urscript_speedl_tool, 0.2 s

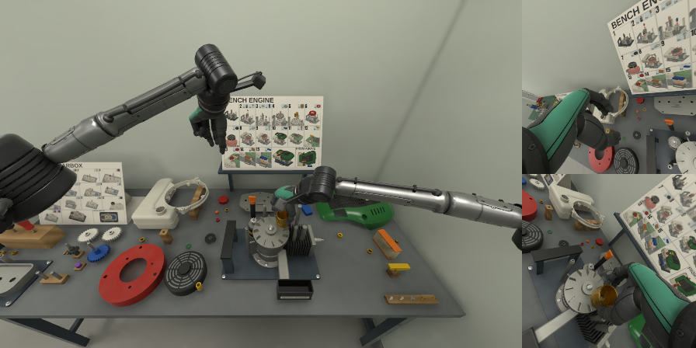R 72 443 375, 1 100 -1, -52 2 85, 38, tips 15 20 124, 24 72 125, 7 73 125, -10 42 56, -22 42 51. L -123 229 450, 0 100 2, 56 1 -83, 41, tips 15 -19 124, 24 -75 125, 6 -75 125, -10 -40 66, -22 -39 59. Base. Head 0 35. Camera 701, 0 59 80, 100 0 0

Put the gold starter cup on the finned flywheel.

speedl(in_tool([0.070, 0.134, 0.104, 0.00, 0.04, -0.51]), a=5) # right
rq_move(192) # right
set_thumb([0.000, 0.000, 0.000]) # right
set_index([0.000, 0.000, 0.000]) # right
set_middle([0.000, 0.000, 0.000]) # right
set_ring([0.000, 0.000, 0.000]) # right
set_little([0.000, 0.000, 0.000]) # right
speedl(in_tool([0.000, 0.000, 0.000, 0.00, 0.00, 0.00]), a=5) # left
rq_move(146) # left
set_thumb([0.000, 0.000, 0.000]) # left
set_index([0.000, 0.000, 0.000]) # left
set_middle([0.000, 0.000, 0.000]) # left
set_ring([0.000, 0.000, 0.000]) # left
set_little([0.000, 0.000, 0.000]) # left
set_base([0.000, 0.000, 0.00])
set_head([0.00, 0.00])
